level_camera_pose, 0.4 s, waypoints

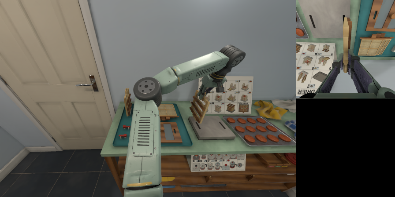R 324 307 506, -2 94 34, -100 -1 -2, 9. Base. Camera 541, 0 55 84, 100 0 0
R581577377498594534400499498009 B500500500

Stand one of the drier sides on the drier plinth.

R612578368499594534400500498000
